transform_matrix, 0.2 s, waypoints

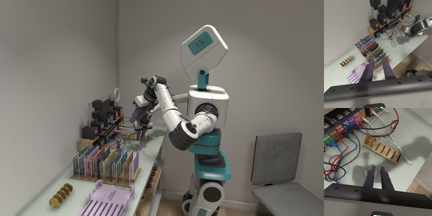R 475 -244 58, 24 -41 -88, -85 -52 1, 20. L 408 213 370, 47 -33 -82, -57 -82 0, 30. Base. Camera 161 1278 767, 10 -95 -29, -99 -12 5
right matrix: 0.462 -0.854 0.238 0.475 -0.749 -0.520 -0.411 -0.244 0.474 0.012 -0.880 0.058; gripper: 0.020
left matrix: 0.671 -0.572 0.472 0.408 -0.470 -0.820 -0.326 0.213 0.574 -0.003 -0.819 0.370; gripper: 0.030
base: 0.000 0.000 0.000

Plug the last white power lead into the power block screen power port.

right matrix: 0.450 -0.859 0.243 0.478 -0.755 -0.511 -0.410 -0.233 0.476 0.001 -0.879 0.038
left matrix: 0.671 -0.572 0.472 0.408 -0.469 -0.820 -0.327 0.212 0.574 -0.002 -0.819 0.370
